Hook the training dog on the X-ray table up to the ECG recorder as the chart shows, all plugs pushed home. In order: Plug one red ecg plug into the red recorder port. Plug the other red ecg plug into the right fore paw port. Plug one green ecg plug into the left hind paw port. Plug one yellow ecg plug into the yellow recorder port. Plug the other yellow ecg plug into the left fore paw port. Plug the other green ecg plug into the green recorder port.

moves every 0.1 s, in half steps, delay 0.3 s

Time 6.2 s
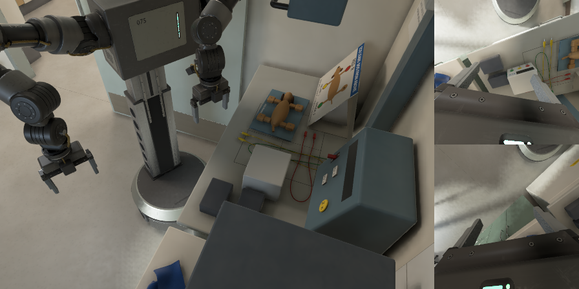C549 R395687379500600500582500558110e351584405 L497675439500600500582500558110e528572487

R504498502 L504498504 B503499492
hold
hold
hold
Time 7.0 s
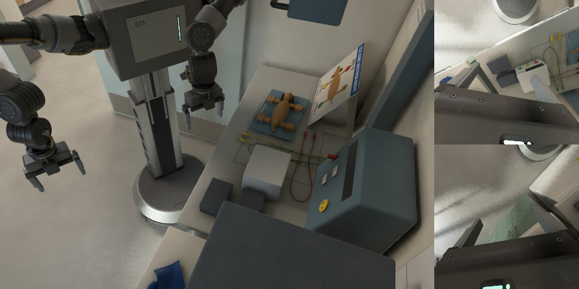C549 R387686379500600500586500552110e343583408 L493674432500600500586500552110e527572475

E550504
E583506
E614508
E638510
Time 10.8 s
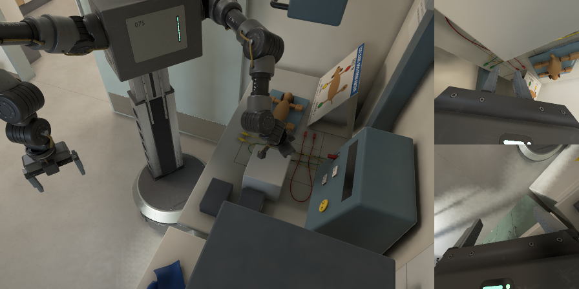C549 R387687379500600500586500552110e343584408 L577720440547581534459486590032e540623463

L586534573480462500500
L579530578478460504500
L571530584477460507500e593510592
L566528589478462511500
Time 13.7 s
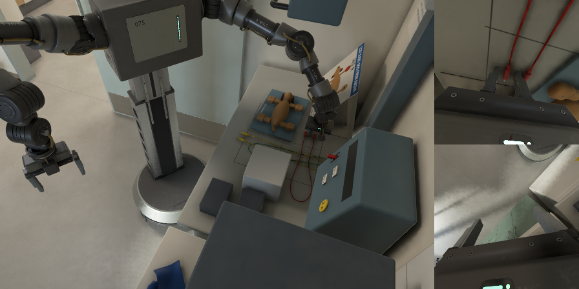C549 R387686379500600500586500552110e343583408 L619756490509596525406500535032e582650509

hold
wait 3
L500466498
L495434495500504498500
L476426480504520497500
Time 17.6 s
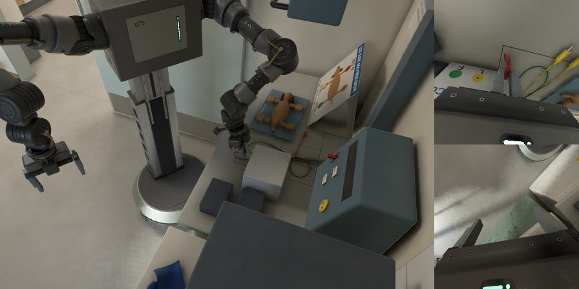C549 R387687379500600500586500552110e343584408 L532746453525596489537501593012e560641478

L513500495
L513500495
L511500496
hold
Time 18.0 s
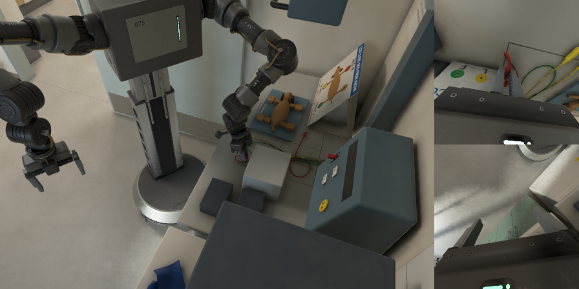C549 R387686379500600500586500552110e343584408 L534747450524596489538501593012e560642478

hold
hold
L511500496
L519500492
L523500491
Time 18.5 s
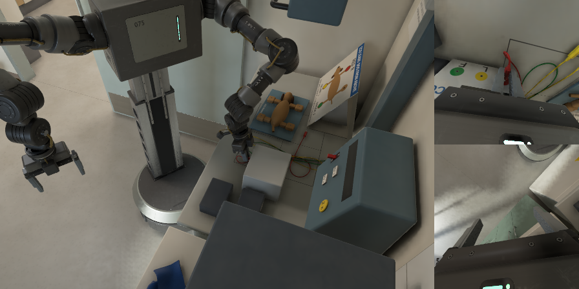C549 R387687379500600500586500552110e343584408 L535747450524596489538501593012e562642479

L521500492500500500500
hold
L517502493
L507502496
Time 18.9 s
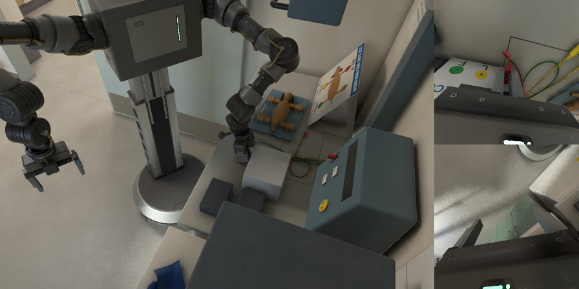C549 R386686379500600500586500552110e343584408 L537747449523597489538501593012e562642480

L496502501
hold
hold
L496500501
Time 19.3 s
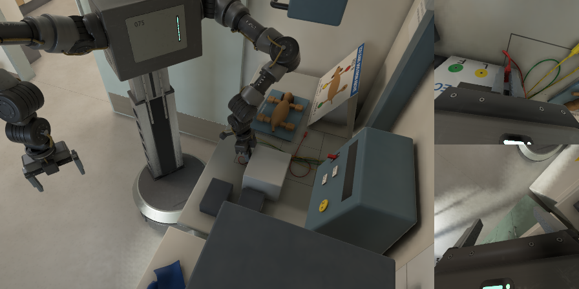C549 R387686379500600500586500552110e343584408 L538747449523597489538501593012e563641480

hold
hold
L496500503500500500520
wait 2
L498500500
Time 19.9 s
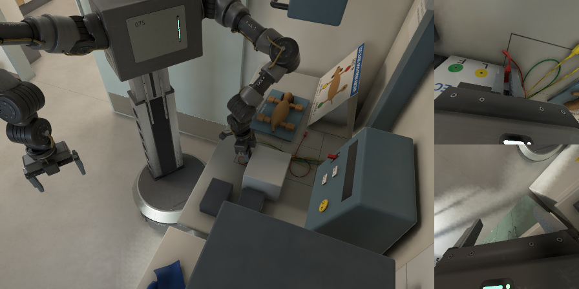C549 R387686379500600500586500552110e343584408 L538747449524596489537501593012e562642480

hold
hold
hold
hold
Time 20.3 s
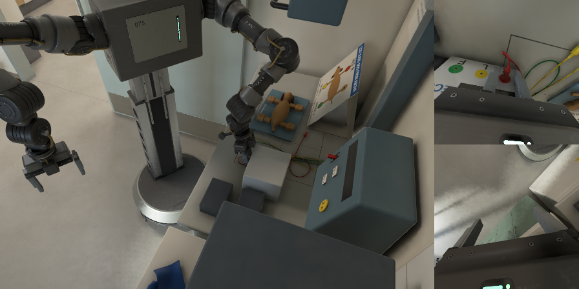C549 R387686379500600500586500552110e343584408 L537747449524596489538501593032e562642480

L496480503
L491446506
L485430515499488504500
L482442534498464509500
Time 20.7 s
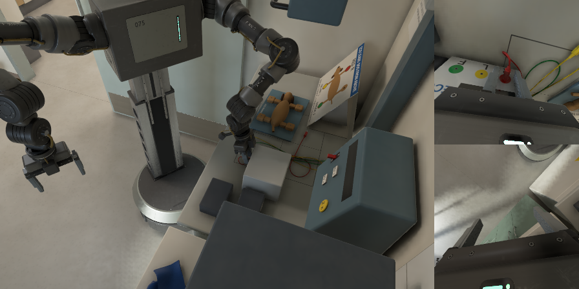C549 R387686379500600500586500552110e343584408 L537747449524596489538501593032e562642480

L485468550498442513500
L490492555497428515500
L497510556499424515500e523512526
L501518555498422513500
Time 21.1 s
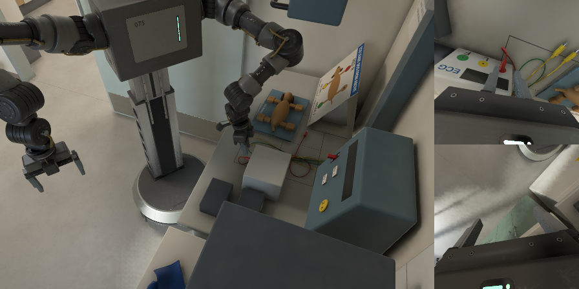C549 R387687379500600500586500552110e343584408 L534735453522597491523504597032e564635480

L502518553500420508500
L504520552501420506500
L507518547503422504500
L511518545503422504500
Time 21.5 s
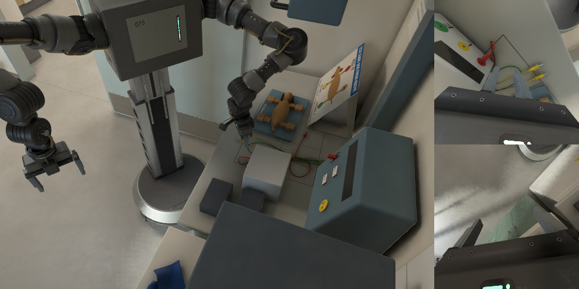C549 R387686379500600500586500552110e343583408 L533737464515599499470505595032e569636485

L516516542502420500500e517504523
L522514539504420497500e513492516
L527510533505420493500e513494516
L534508528506422491500e514504522
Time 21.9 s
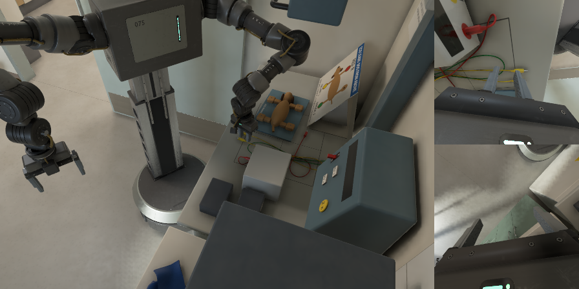C549 R387686379500600500586500552110e343583408 L535741474510599508424503565032e573641492

L541506523506422487500e514504522
L546504517505424483500
L552500514504424481500
L557496509504424477500e508488509
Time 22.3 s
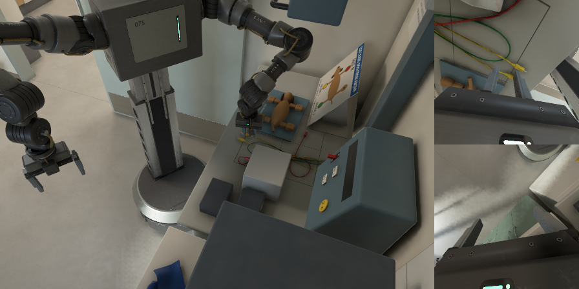C549 R387686379500600500586500552110e343583408 L541743480509598517401506515032e576641496

L565494508503424475500e504480501
L568492505500426471500e504480501
L570492505500428469500e505490505
L571492507500428469500e502486500
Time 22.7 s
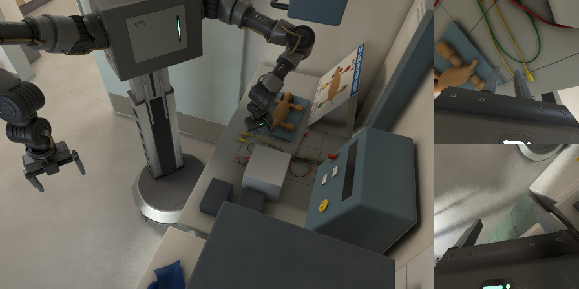C549 R387686379500600500586500552110e343583408 L552743483511596525409520463032e578641499

L571490507498428468500e502480498
L571488507497428466500e502486500
L567490509497430466500e503498506
L567490511495430464500e503498506
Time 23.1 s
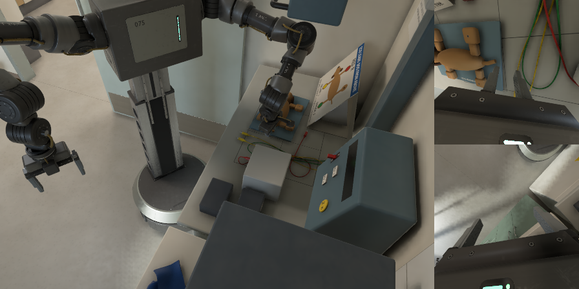C549 R387686379500600500586500552110e343583408 L566741484516593533445536425032e579637499

L566492514495430462500e497490494
L566492516494430460500e497494494
L564492514492432461500e500502500
L562494516492432461500e501508506
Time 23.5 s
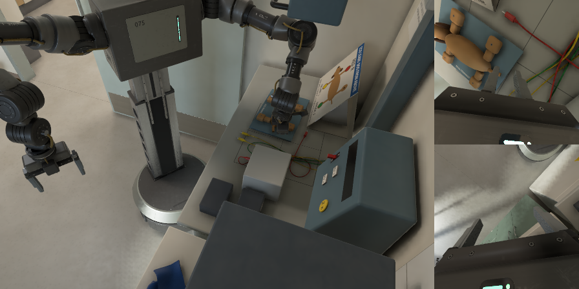C549 R387686379500600500586500552110e343583408 L579739486520590539497540409032e580636500

L563496518492434459500
L561498519492436459500
L554502518490442461500
L548506515491448465500
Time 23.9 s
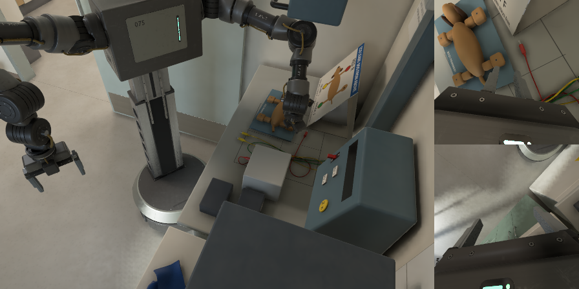C549 R387686379500600500586500552110e343583408 L592738489523586546550530419032e580636500

L541512512493460473500
L531518510496470478500
L520516506497482486500
L509510504
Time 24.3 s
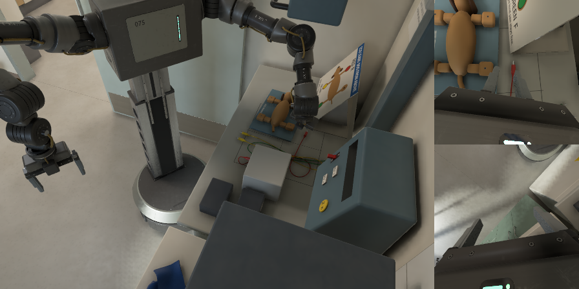C549 R387686379500600500586500552110e343583408 L603738493526582551583508444032e579640500

hold
hold
hold
hold
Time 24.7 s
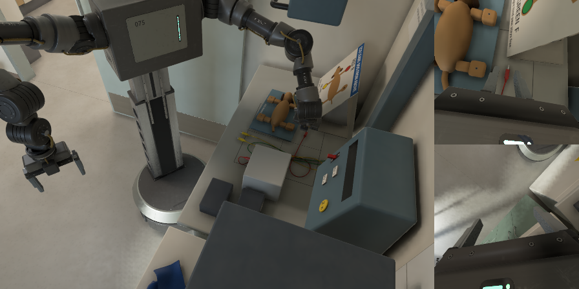C549 R387686379500600500586500552110e343583408 L607741494527581552589501454032e578644499

L508534500
L516564501498502498500
L515570503
L508550500
L500534500
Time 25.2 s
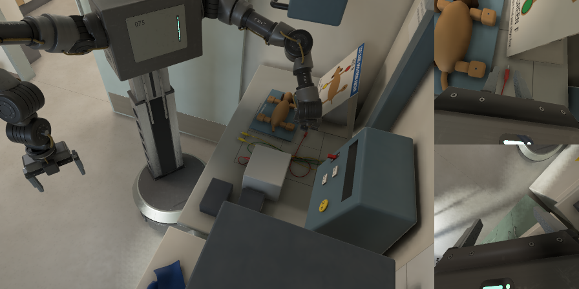C549 R387686379500600500586500552110e343583408 L607743494527581552589500454032e577645499

L498522500
hold
L500504500
hold
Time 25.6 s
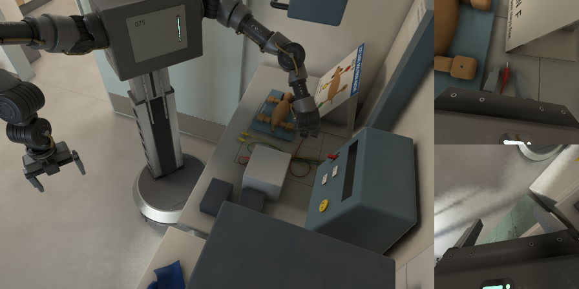C549 R387686379500600500586500552110e343583408 L609754494528581551588500453032e572655497

hold
L500502500500500500468
hold
hold
hold
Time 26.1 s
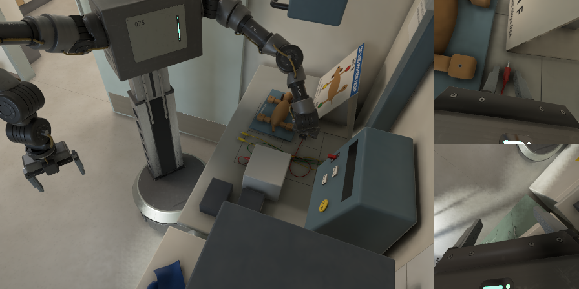C549 R387686379500600500586500552110e343583408 L609755494528581551588500453032e572656496

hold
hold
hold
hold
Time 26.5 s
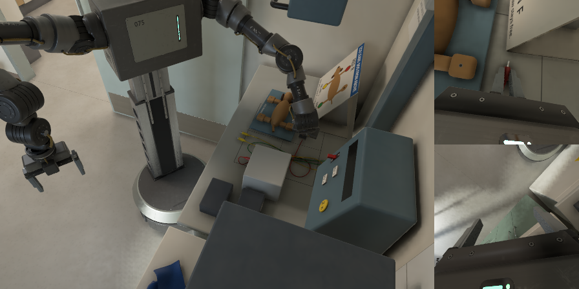C549 R387687379500600500586500552110e343583408 L609755494528581551588500453011e572656496

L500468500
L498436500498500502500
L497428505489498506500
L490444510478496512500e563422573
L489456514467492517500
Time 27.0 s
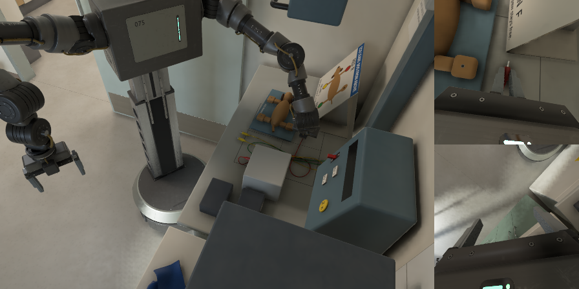C549 R387687379500600500586500552110e343583408 L609752494528581551588499453011e573655497

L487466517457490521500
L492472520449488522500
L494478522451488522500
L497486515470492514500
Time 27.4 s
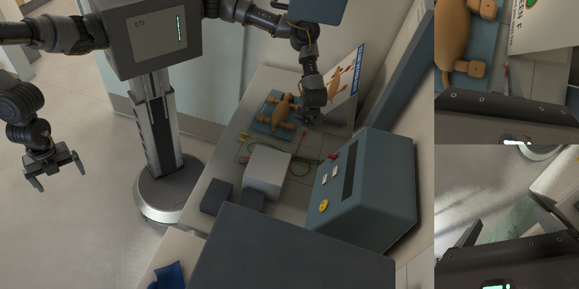C549 R387687379500600500586500552110e343583408 L607741496520591537590499456002e585639511

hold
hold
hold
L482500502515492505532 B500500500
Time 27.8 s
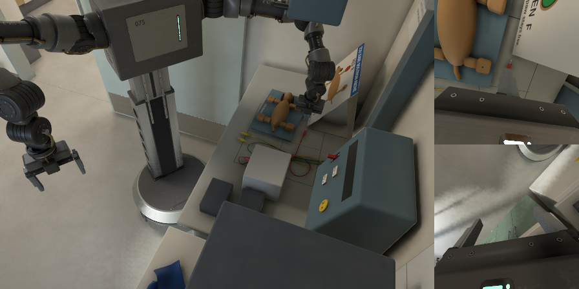C549 R387686380500600500586500552110e343583408 L606737499507599513592498462000e593632537

L469500508531486510500
L476502503541488502500
L496506493545498491500e457518366
L515506485543512479500e449520363
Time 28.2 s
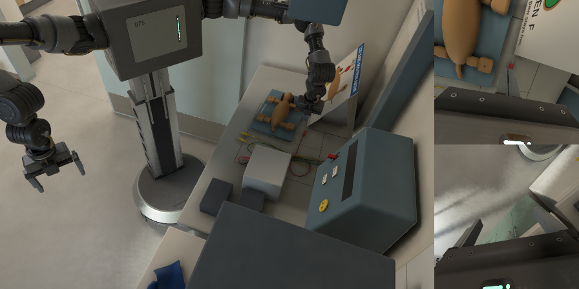C549 R387686379500600500586500552110e343583408 L604737499505598519594503465007e593633536

L529502482535520473500e447520388
L531512490526520477500e454530419
L524520495515514483500
L514520499508508490500
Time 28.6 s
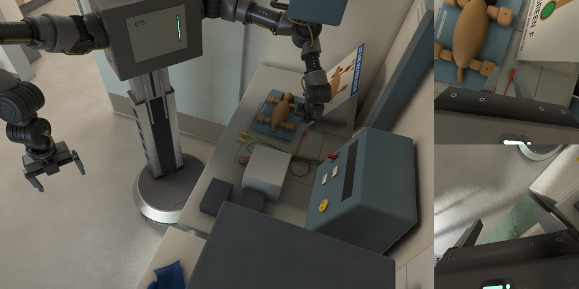C549 R387687379500600500586500552110e343583408 L604738498512588546594506465032e586636512

hold
hold
hold
hold
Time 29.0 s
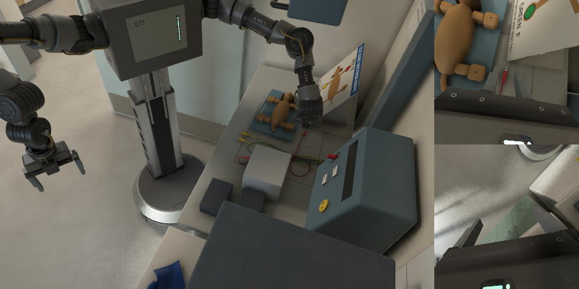C549 R387686379500600500586500552110e343583408 L608741497525581553591500458032e579642500

hold
hold
hold
hold
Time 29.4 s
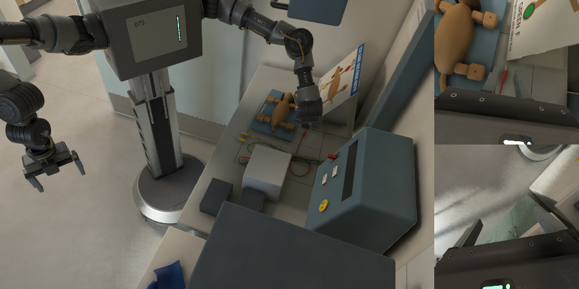C549 R387687379500600500586500552110e343583408 L608741496525581553590500457032e578642499

L502532500500502500500
L502562502
L502568502
L502552500
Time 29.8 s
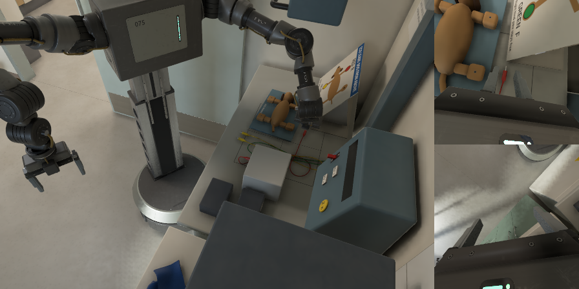C549 R387686379500600500586500552110e343583408 L608741496525581553590500457032e578642499

L502534500
L500522500
hold
hold
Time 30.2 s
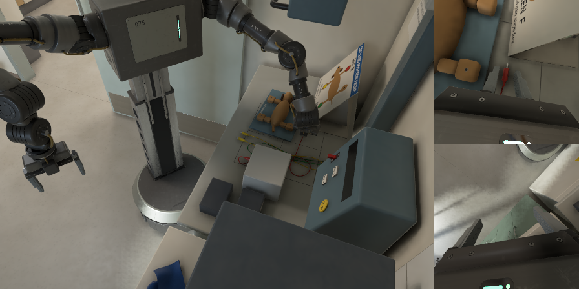C549 R387686379500600500586500552110e343583408 L609754497525581553590500457032e573652497

hold
hold
L500500500500500500468
hold
hold
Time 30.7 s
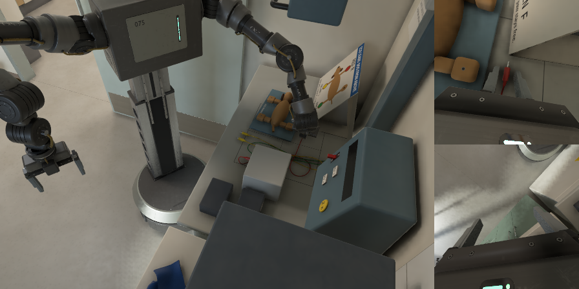C549 R387686379500600500586500552110e343583408 L609755497525581553590500457032e572655496

hold
hold
hold
hold
hold
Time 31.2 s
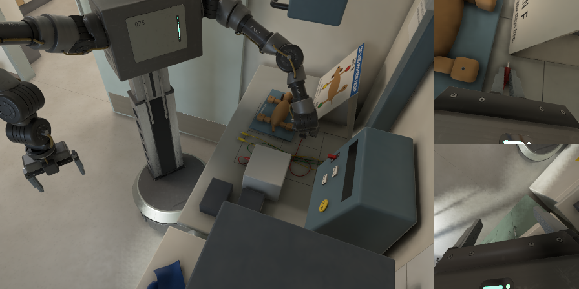C549 R387686379500600500586500552110e343583408 L609755496526581553590500457011e572655496

L498464502498500502500
L497430505495500505500
L492418510485496515500
L483430518475494529500e571412592
L478444523465492540500e569418621
L474454523457492543500
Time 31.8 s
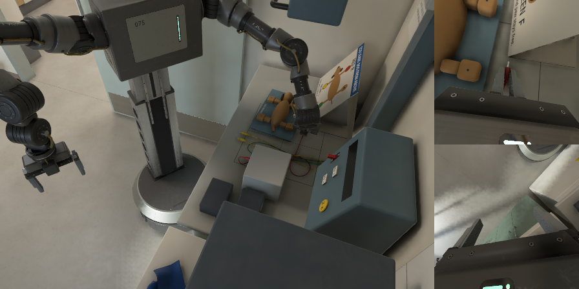C549 R387687379500600500586500552110e343583408 L608749496525582552590500456011e577648499

L474464525454490544500
L475470527453490542500
L477480529450490538500
L481488530448488537500
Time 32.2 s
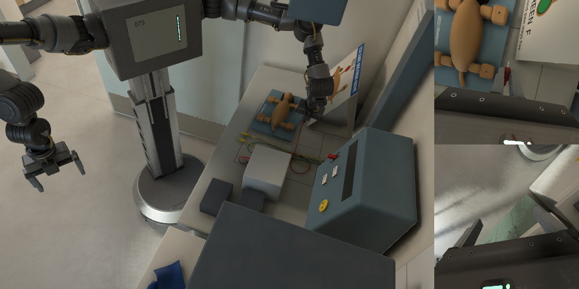C549 R387686379500600500586500552110e343583408 L604737500503594533590512459011e590632522

L487496535445488533500
L492502540445488529500
L501506547441486524500
L510506551441486522500
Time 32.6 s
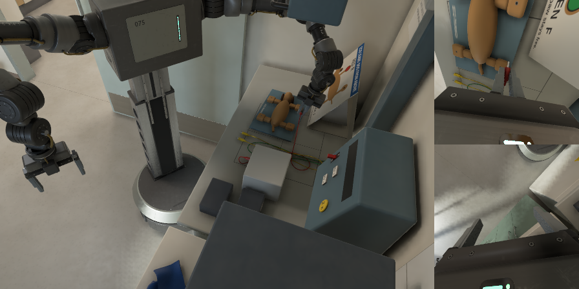C549 R387686379500600500586500552110e343583408 L600733506476597500589522460011e594630551

L519502553444490515500
L523498555449492510500
L525496554456496505500
L523496557462500501500
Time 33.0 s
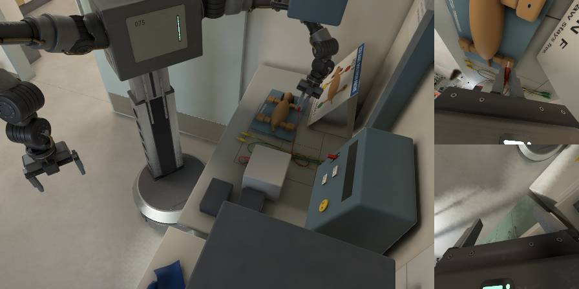C549 R387686379500600500586500552110e343583408 L599733514461584462588522459011e590633576

L521496555469504496500
L514496552476506492500
L509498547482508491500
L505498538486508493500
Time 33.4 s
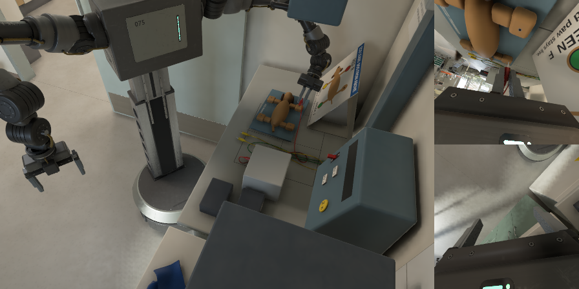C549 R387686379500600500586500552110e343583408 L604733524459566437589512456011e586635585

L502500522
hold
L500500500
hold
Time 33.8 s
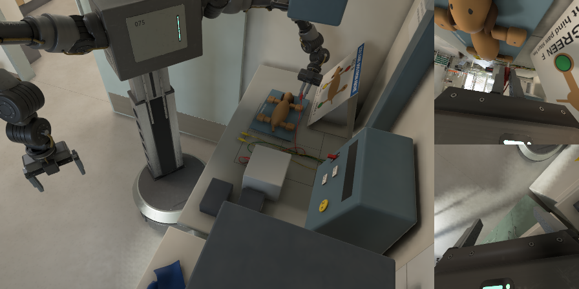C549 R387686379500600500586500552110e343583408 L606732534459559431587501450011e584638588

hold
hold
L504516501
L508532500
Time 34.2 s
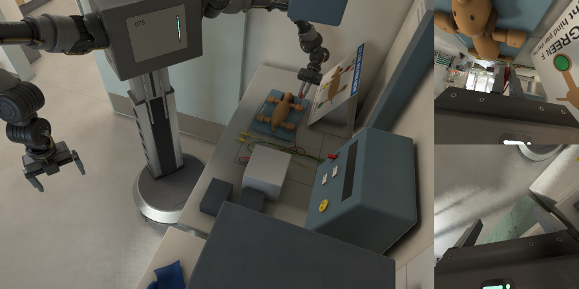C549 R387686379500600500586500552110e343583408 L606732535459559430586500450011e584639588

L506538499
L506532501
L502524502
L500518500
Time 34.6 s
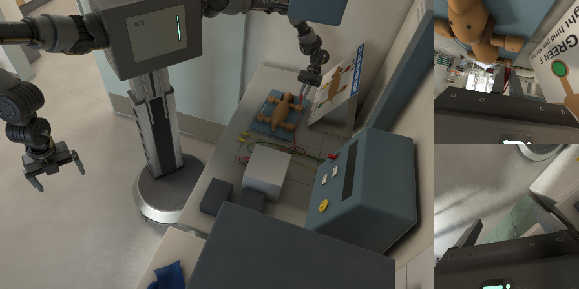C549 R387686379500600500586500552110e343583408 L607736535459559430586500449011e584642586

L500514500
L500514500
L500512500
L500512500
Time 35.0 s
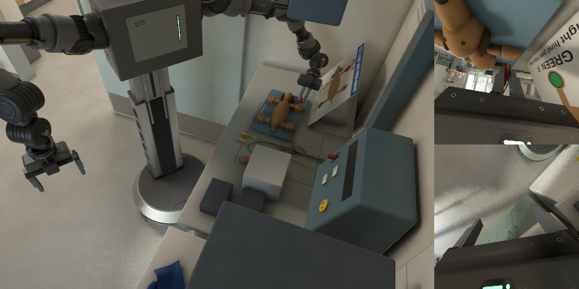C549 R387686379500600500586500552110e343583408 L608741535459559430586500450011e584649584

hold
hold
hold
hold
